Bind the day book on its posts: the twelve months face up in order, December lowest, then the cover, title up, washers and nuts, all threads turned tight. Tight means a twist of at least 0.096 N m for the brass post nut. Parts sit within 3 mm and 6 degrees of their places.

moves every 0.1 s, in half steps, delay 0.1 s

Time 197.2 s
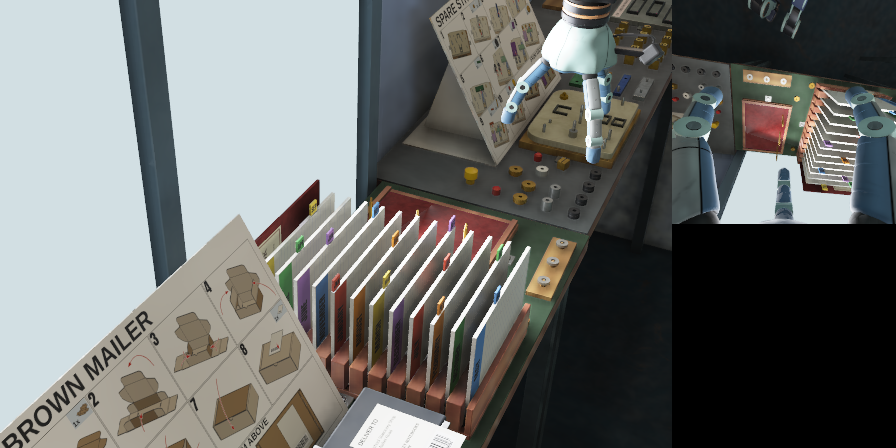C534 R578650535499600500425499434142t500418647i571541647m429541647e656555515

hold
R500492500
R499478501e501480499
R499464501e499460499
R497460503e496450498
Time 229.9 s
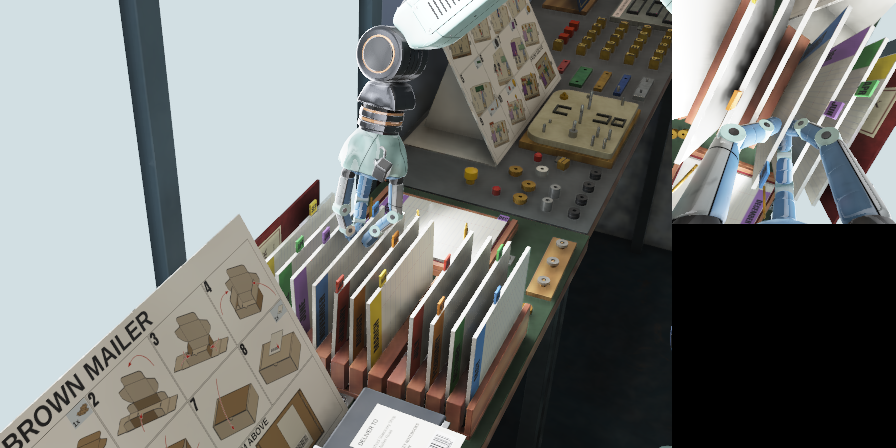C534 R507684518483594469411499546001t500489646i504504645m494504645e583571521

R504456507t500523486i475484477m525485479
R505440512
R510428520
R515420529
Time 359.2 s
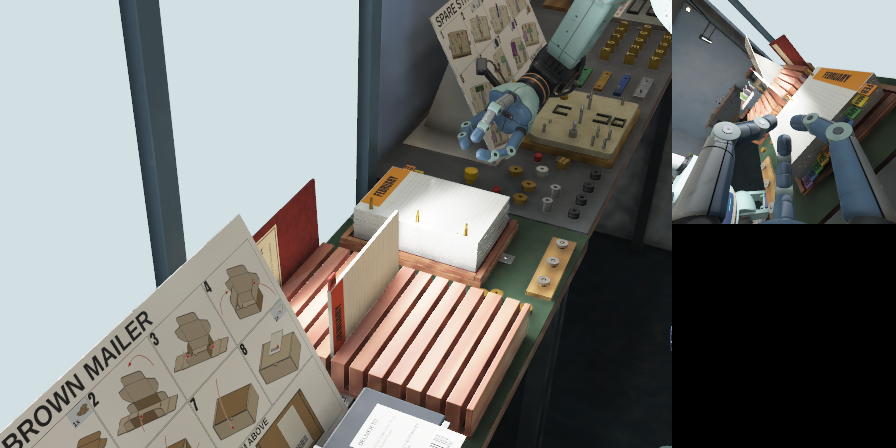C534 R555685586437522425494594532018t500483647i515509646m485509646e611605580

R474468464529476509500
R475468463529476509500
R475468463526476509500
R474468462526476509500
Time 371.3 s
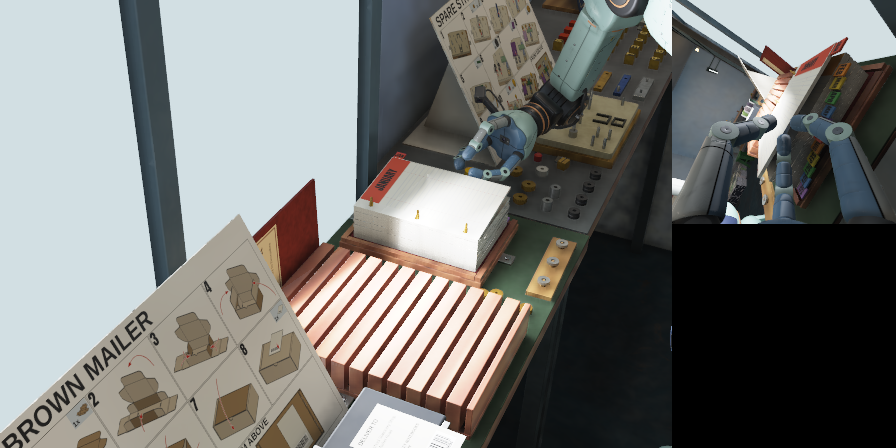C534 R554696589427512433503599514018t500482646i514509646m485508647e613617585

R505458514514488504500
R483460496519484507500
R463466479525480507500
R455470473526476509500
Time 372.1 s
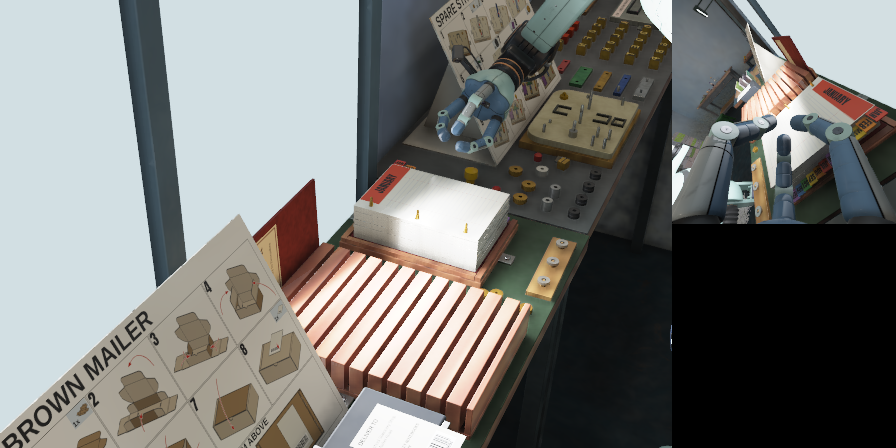C534 R546681586444528422487590542018t500482646i514509646m485508647e605604577

R454470472526478509500
R454470472526478509500
R452472470528476510500
R451474466528476510500
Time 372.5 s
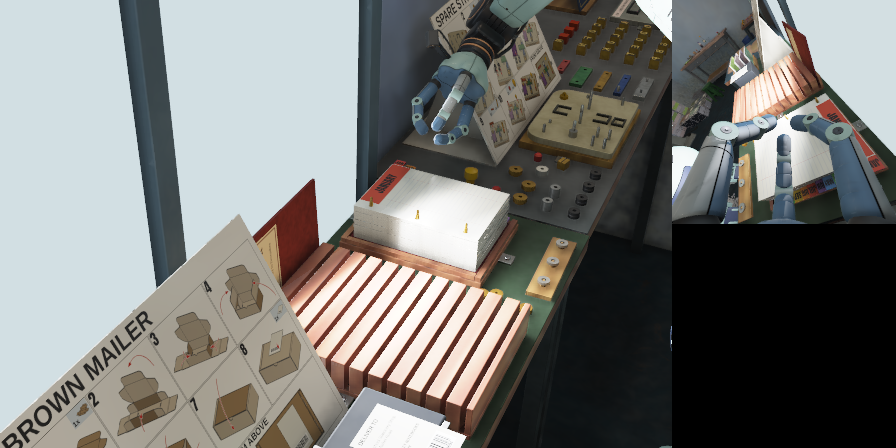C534 R536675580456542421473578556018t500482646i514509646m485508647e599597570

R450476464528478507500
R450478461528478507500
R446480457526478509500
R445482453526478509500
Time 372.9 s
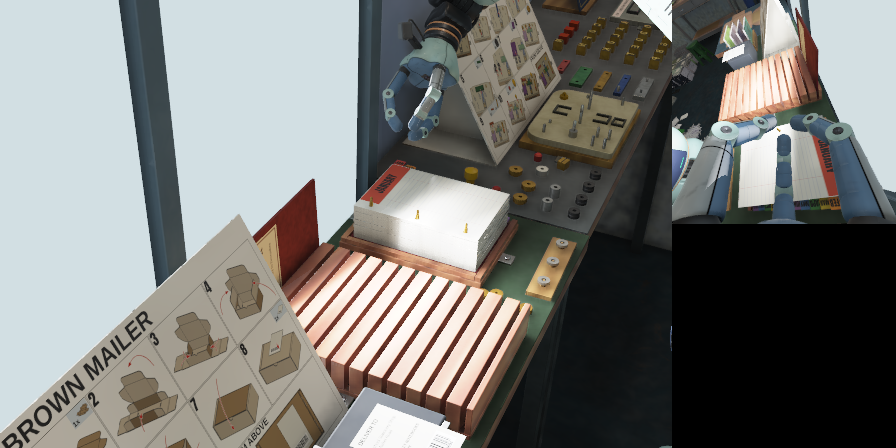C534 R525670572467556424457563565018t500482646i514509646m485508647e593591561

R442484450528476510500
R441488448528476510500
R441490445526478509500
R440490444528478507500
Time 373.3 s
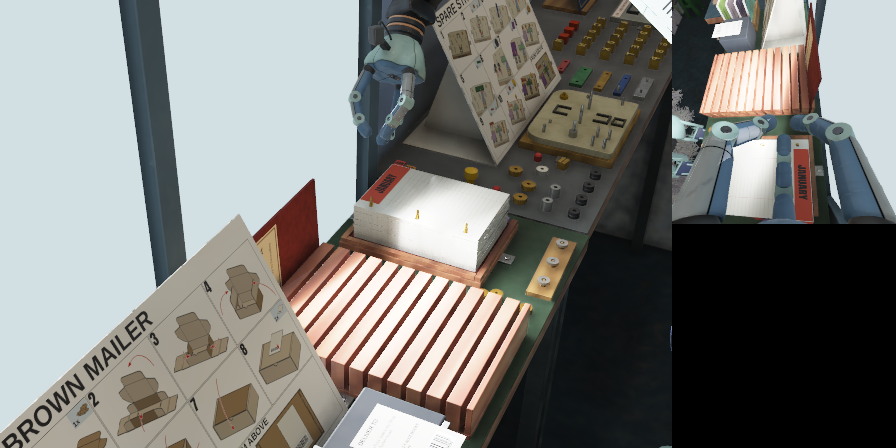C534 R513667561475569432441545567018t500482646i514509646m485508647e586586551

R438490442529478509500
R441492443528478510500
R441490443528476510500
R438490442526476509500
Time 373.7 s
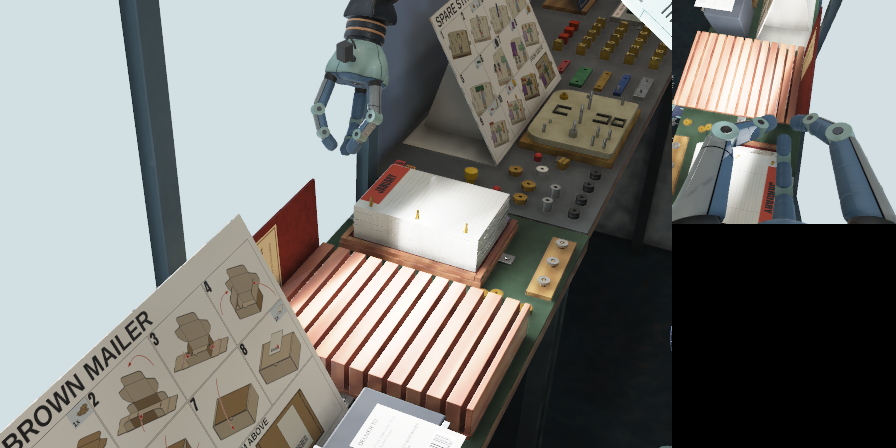C534 R500666548481581444428527564018t500482646i514509646m485508647e580584541

R440496441526478509500
R443508436526480509500
R449520433525480507500
R460526439519484507500
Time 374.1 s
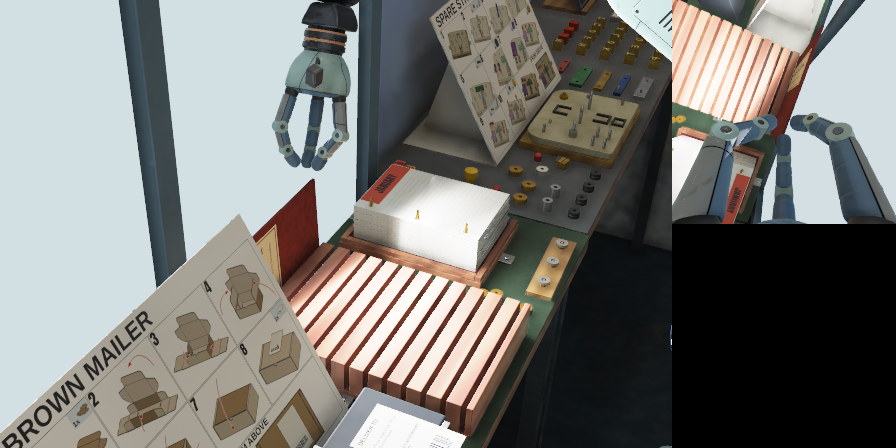C534 R487665536484590459416510554018t500482646i514509646m485508647e574585531

R470528451514488507500
R482522468510492505500
R490516480507496502500
R496508490
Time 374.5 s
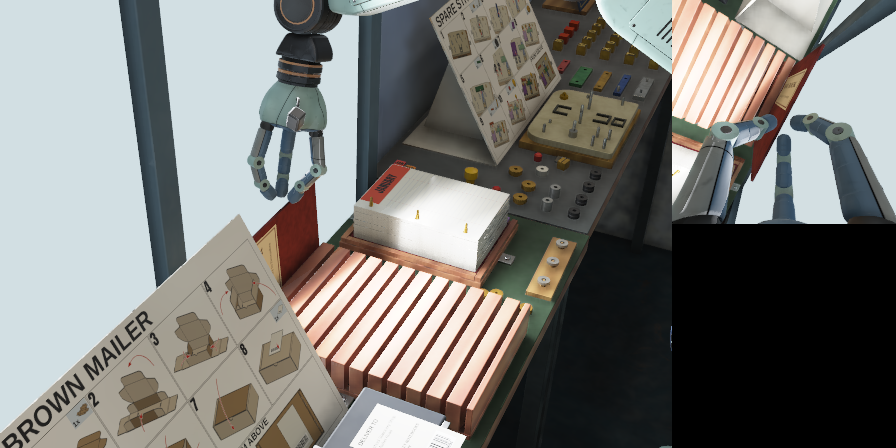C534 R480671525484593468411500545018t500482646i514509646m485508647e570587524

hold
hold
hold
R497514503
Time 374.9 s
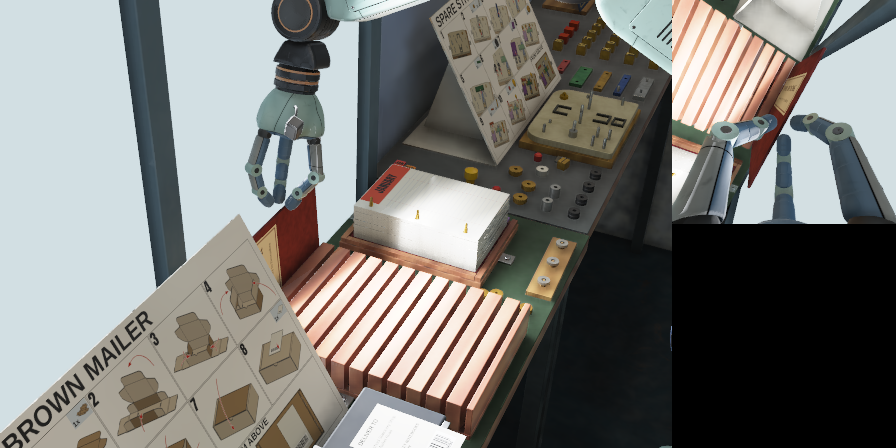C534 R479672524484594470411499545018t500482646i514509646m485508647e569587523

R493528504
R493538504
R496542504t500504500i497498500m504498500
R497536503
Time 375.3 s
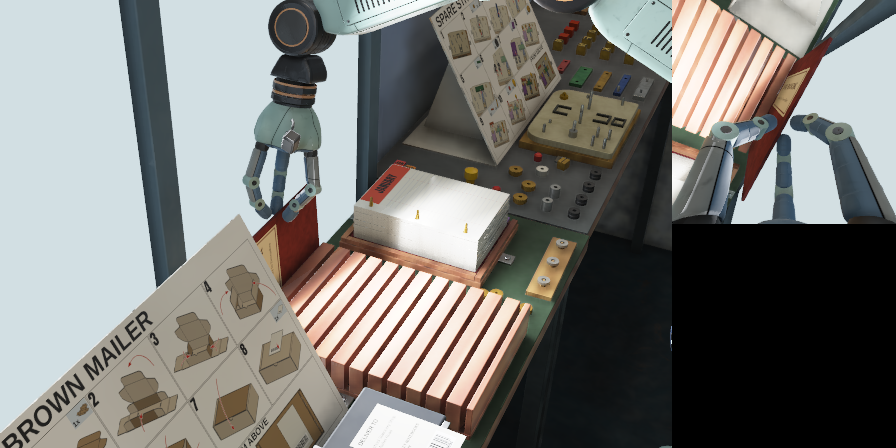C534 R478678524484594469411500545018t500482646i514509646m485508647e567590523

R499526501t500504500i497498500m504498500
R499516501t500504501i497498501m505497500
R500508500t500504500i497498500
Rt500499500i496498500m505497500
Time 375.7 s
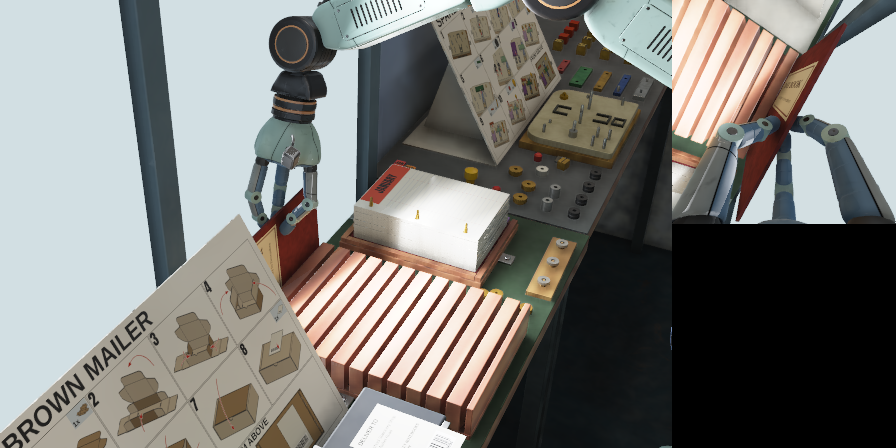C534 R478683524484594470411499545009t500486647i511506647m490506647e566593524

Ri495497500m505497500
Rm501499500
Ri495497500m500500499
R499498501t500510496i489494493m512493492
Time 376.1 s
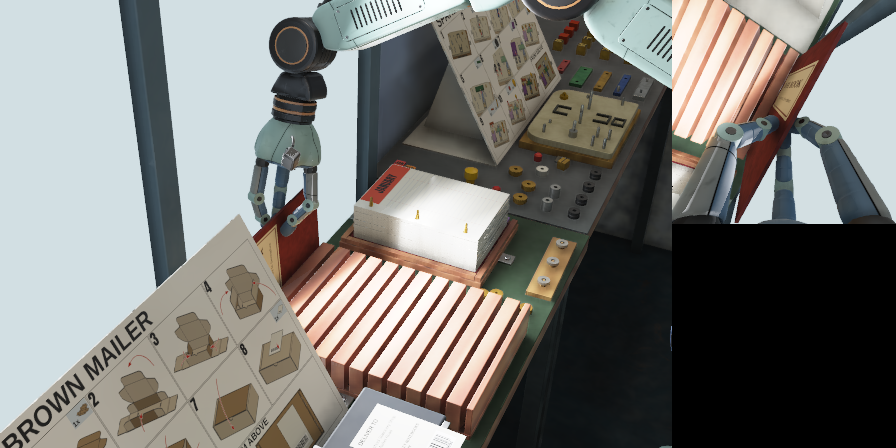C534 R478684524484594470411499545005t500485647i507504647m493504648e566593524

R500486503t500519490i480488483m523487483
R501470504t500525485i473484474m530483474
R504450510i473485476m529484475
R509438516
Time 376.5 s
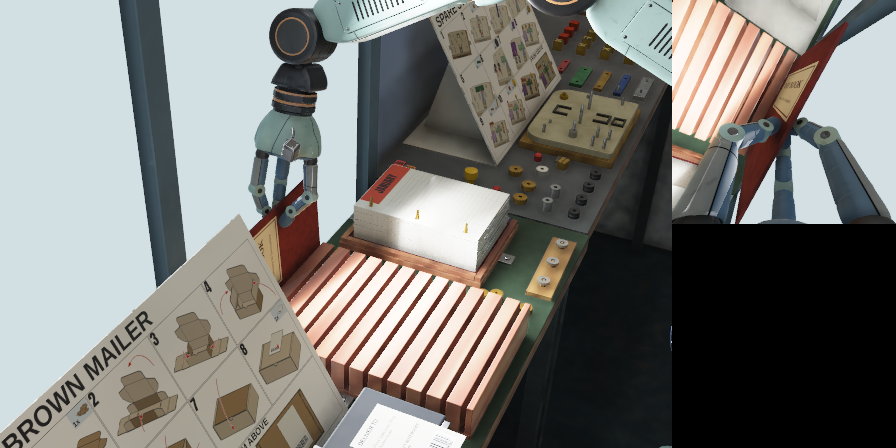C534 R478679525483594470411499545000t500488646i505502646m495502646e567591524

R519430531496500498500
R530432546492504497500
R542456548483512493500
R553484544474518491500
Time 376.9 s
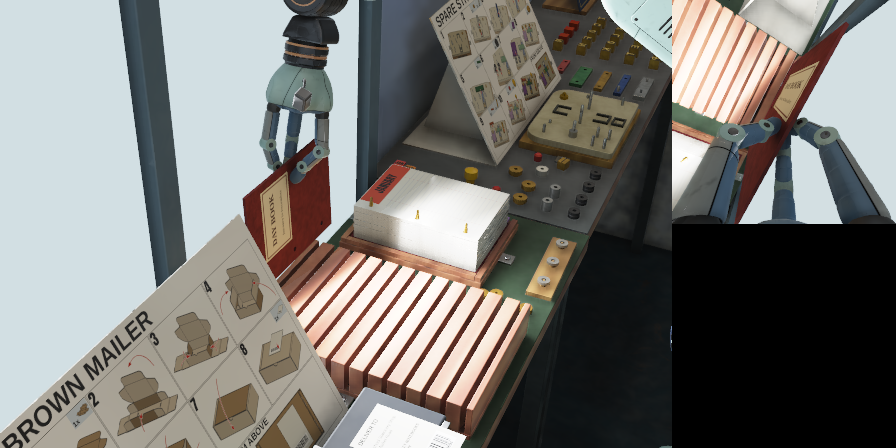C534 R483665533484593466412502548000t500489646i505503646m495502646e572585526

R556502539469522490500
R556508536469522490500
R556508536469522490500
R556508536469522490500
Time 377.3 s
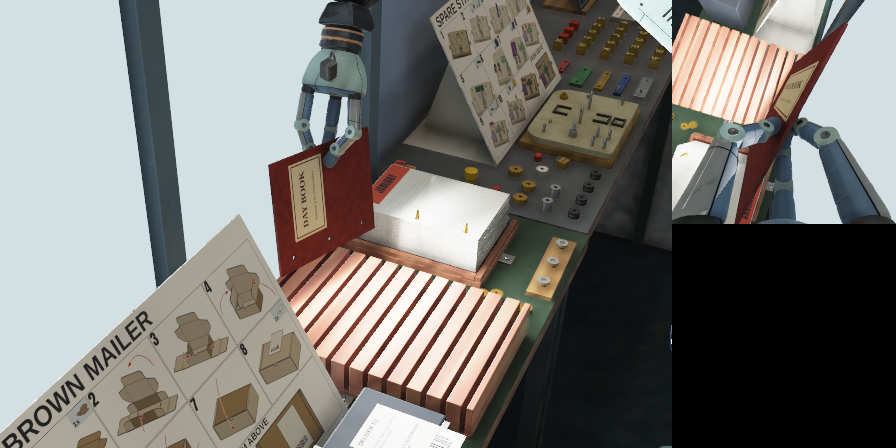C534 R495666541483584449422520559000t500489646i505503646m495502646e578583535

R555510535469522490500
R556510536469522490500
R553510536469522490500
R555510535469522490500
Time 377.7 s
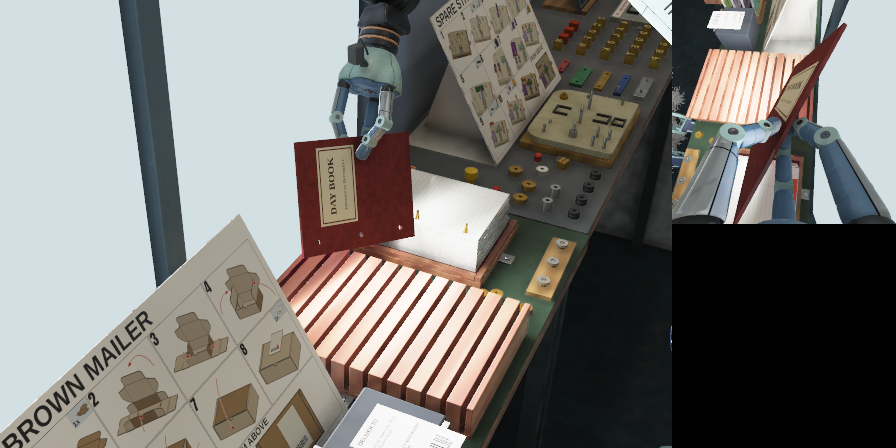C534 R507667548479572434435540564000t500488646i505503646m495502646e583583543

R556510536469522490500
R556508536469522490500
R556510533469522490500
R556510533469520490500
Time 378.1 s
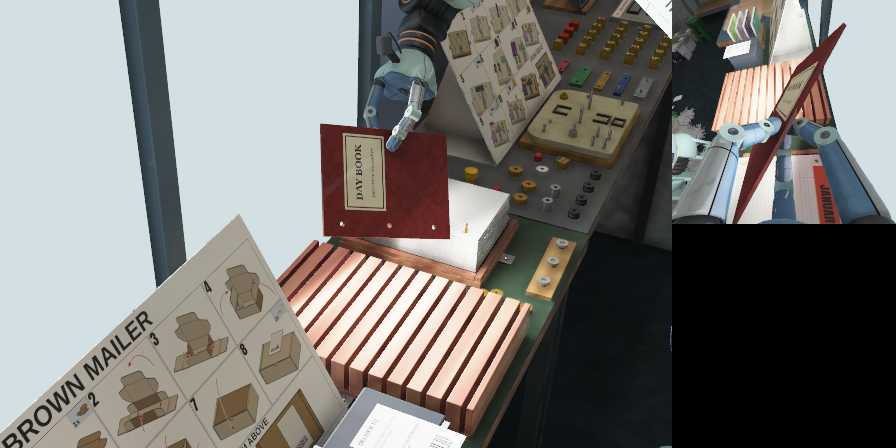C534 R519669556471557423450559563000t500488646i505503646m495502646e588585552

R555510535471520491500
R552514534469522490500
R548516533469522490500
R542520532471522491500
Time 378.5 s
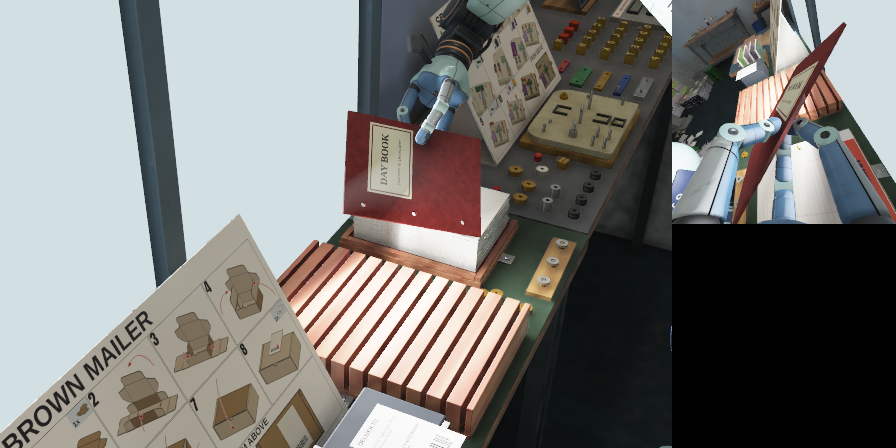C534 R531671563461541417464576554000t500488646i505503646m495503646e594589561

R538526531469522490500
R534528529468522491500
R526532530468522491500
R524536530469522490500
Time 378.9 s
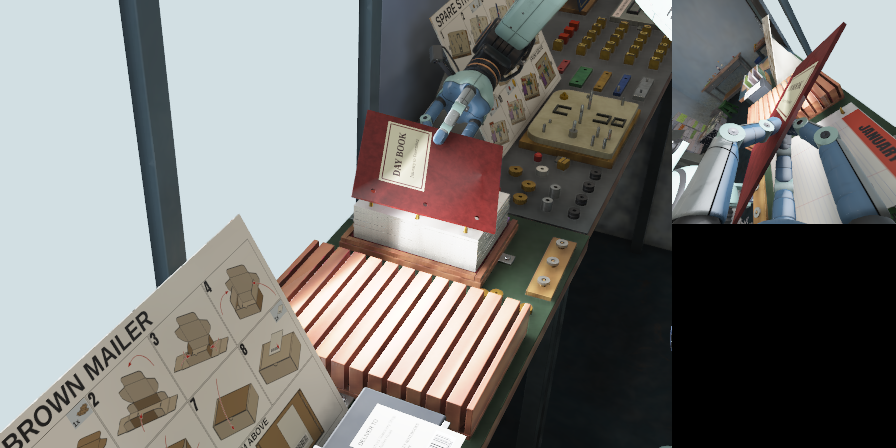C534 R538676570449525417478589540000t500488646i505503646m495503646e599597570

R520540528471522491500
R517542528471522491500
R517542528469522490500
R515538526471522491500
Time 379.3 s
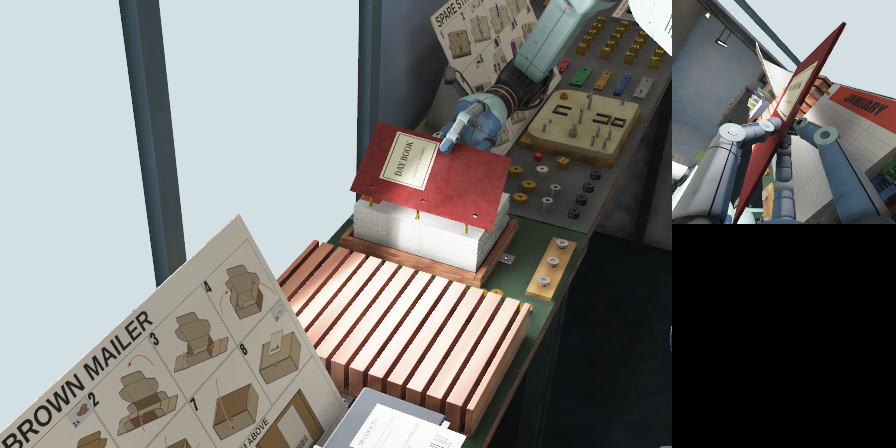C534 R542685577437510423491597521000t500488646i505503646m495503646e602608577

R514534522475518493500
R512530519481516493500
R509520513485512495500
R505512506490506498500
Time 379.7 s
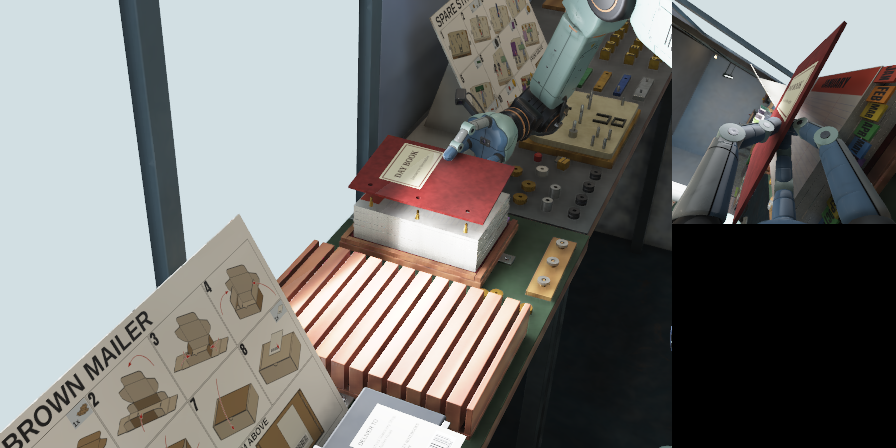C534 R545692582428501431498600504000t500488646i505503646m495503646e606617582

R503506503496502498500
hold
hold
hold
R501504499503502500500
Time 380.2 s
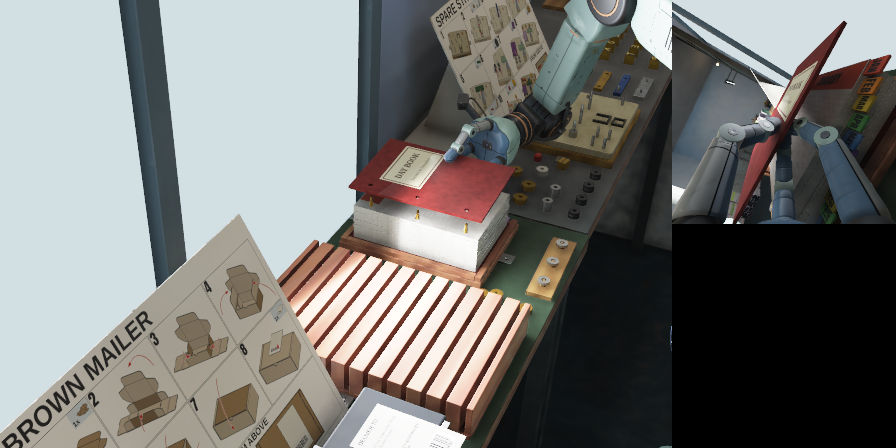C534 R545693583427500432499600501000t500488646i505503646m495503646e606619583

R503508500
R503510500503500497500
R501510499503500497500
R501508499504500499500
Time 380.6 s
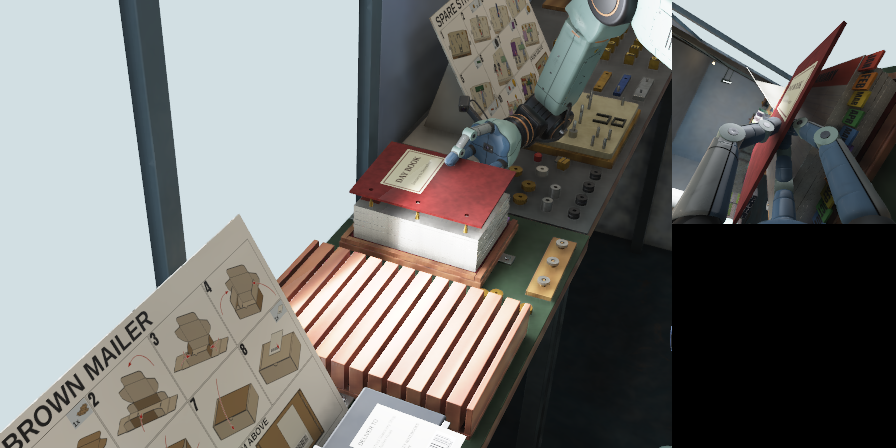C534 R546695583426502433500600503000t500488646i505503646m495503646e607619583

R500506500504500499500
R500502500507500496500
R500500500509500495500
R499498499509500495500
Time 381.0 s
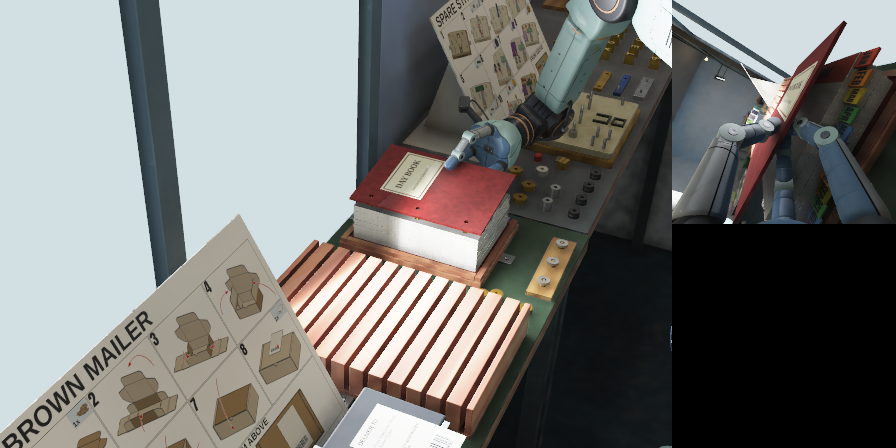C534 R546696583426507433502600508000t500488646i505503646m495503646e607618583

R497498500509500495500
R499500499506500498500
R500500497
hold
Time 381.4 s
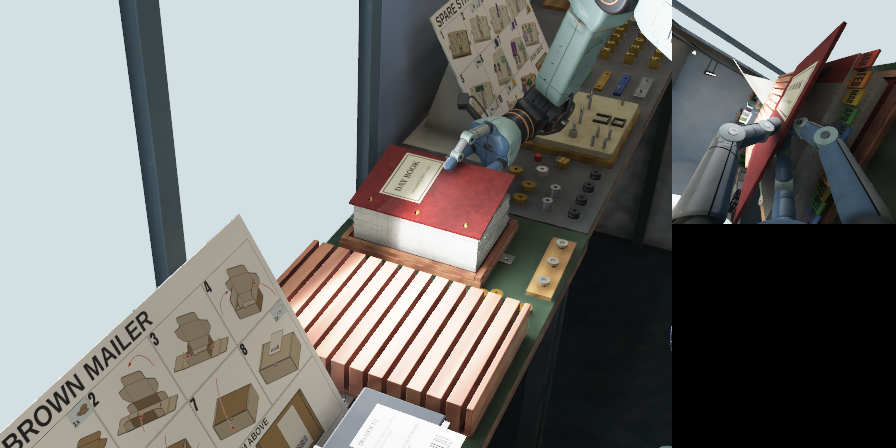C534 R545696582426513434505599513000t500488646i505503646m495503646e607615582

R501498499
R503500500501500499500
R503500503
hold
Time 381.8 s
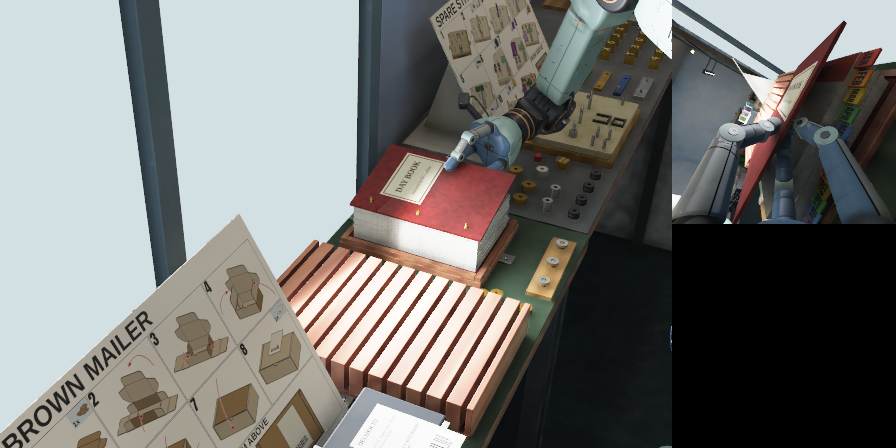C534 R546696582426514434506599514000t500488646i505503646m495503646e607614581

R500500503
R499500501
R497498500501500499500
hold
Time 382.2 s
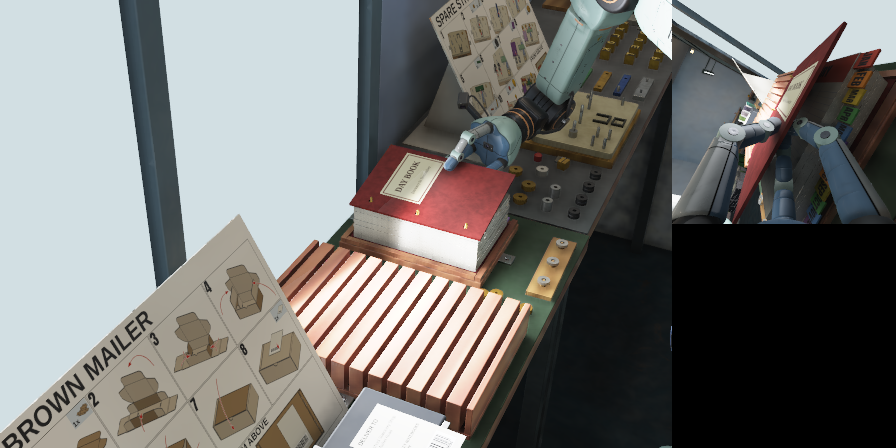C534 R545696582427514434506599514000t500488646i505503646m495503646e607614581

R499500499
hold
R503500500
hold
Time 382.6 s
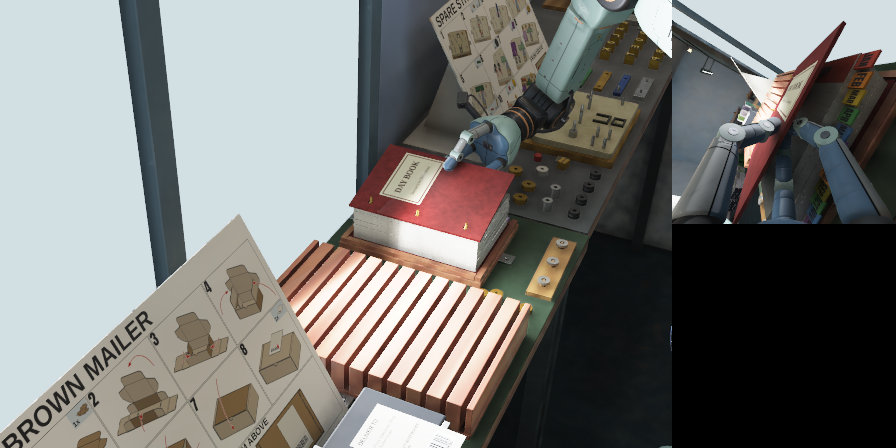C534 R545696582427515434506599515000t500488646i505503646m495503646e607613581

R500500500501500501500
hold
hold
R500498500t500517490i479488483m522487483
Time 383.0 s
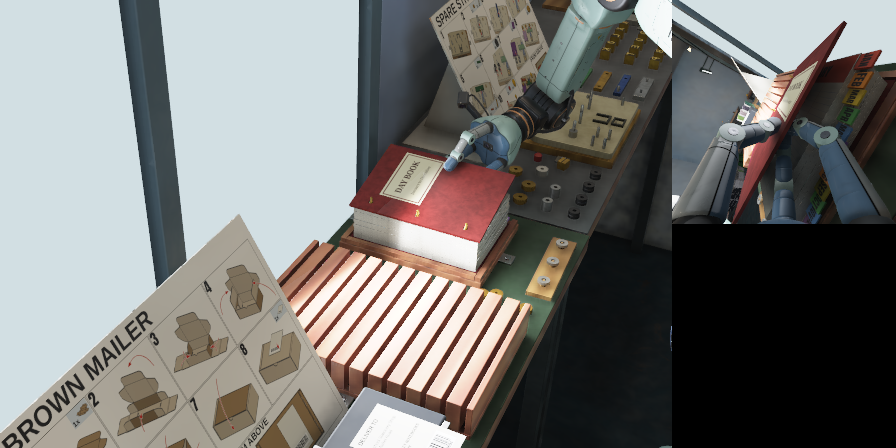C534 R545696582427515434506599516000t500488646i505503646m495503646e607613581

R500496500t500506497i492496495m508495495
Rt500499500i501500500m499500500
Rt500497500i502501500m497502500
Rt500496500i504502500m496502500
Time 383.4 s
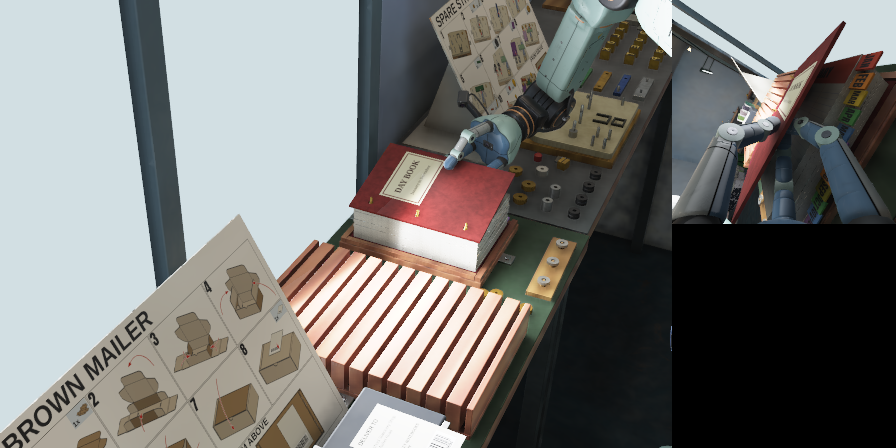C534 R545696582427515434506599516003t500486646i507504646m494504646e607613581

R501500501t500494500i507504500m492504500
R509500510i508505500m492504500
R517498519t500499500i508504500m492504500
R524496527t500502500i506503500m494503500
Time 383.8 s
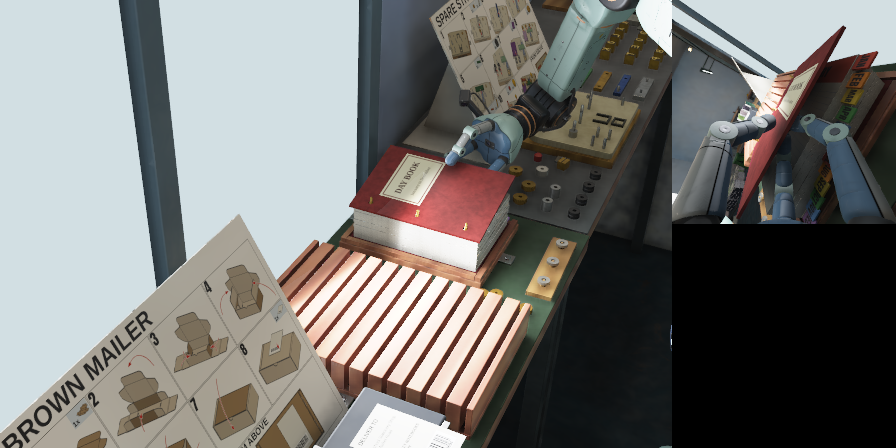C534 R547696584427515434506599516018t500480646i513508646m486508646e607613581

R528496531i502501500
R531490532i499500500m500500501
R529482530i498499500m502499500
R532470528506494500500m503498500
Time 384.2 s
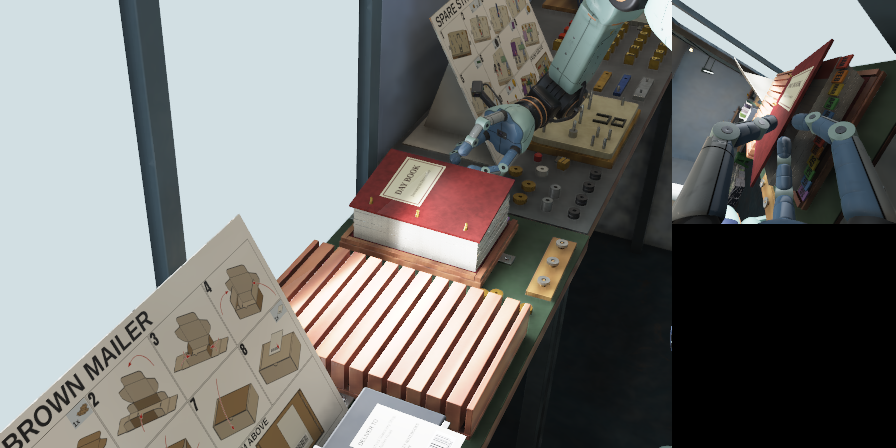C534 R553694590427515434506599516022t500483646i516510646m482510647e612614584

R531464520514488501500
R524468509520482501500
R516476497524476503500
R513478491527472503500
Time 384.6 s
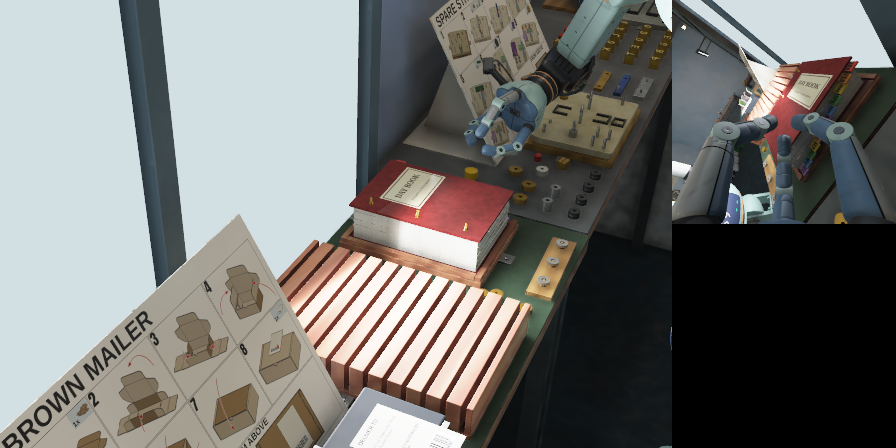C534 R559687593434522429503596527019t500483646i515509646m485509646e615609583

R513478491527474503500
R513480491527474503500
R515480490527474503500
R512480489527474503500
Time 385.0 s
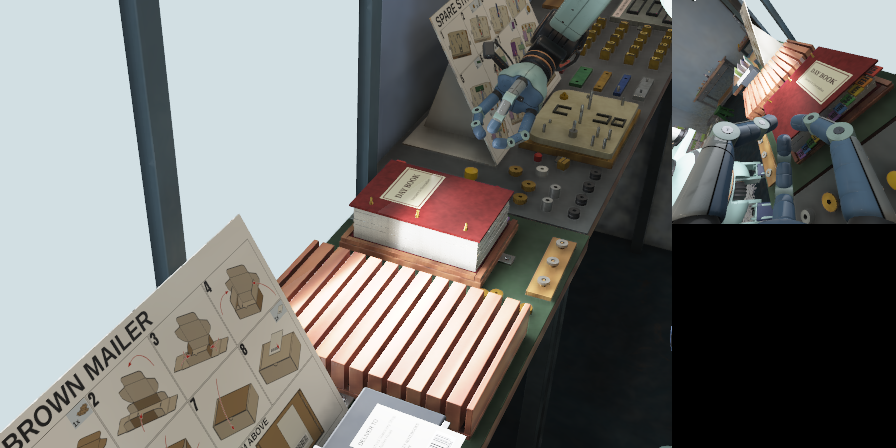C534 R563683591448536423493588546019t500483646i515509646m485509646e614602580

R512480489528474502500
R513480491527474500500
R513480491525474502500
R513480488527474503500
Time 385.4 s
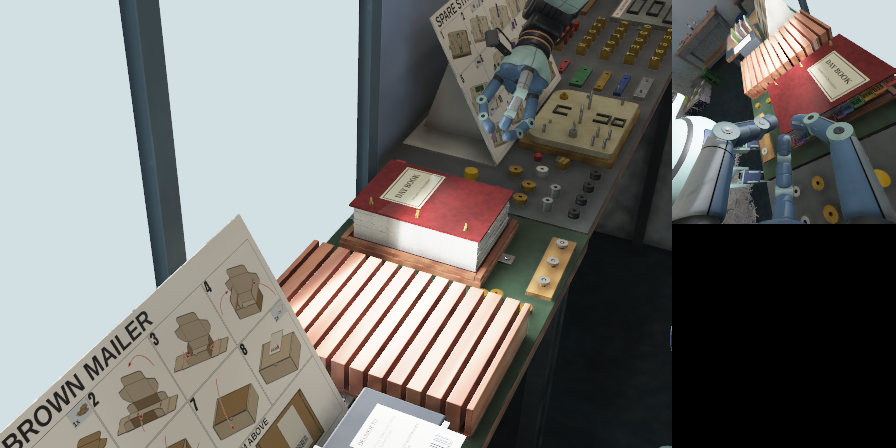C534 R566679589462552423481577561019t500483646i515509646m485509646e612593575

R513482488527474503500
R514484485527474503500
R514488485527474503500
R515492484527474503500
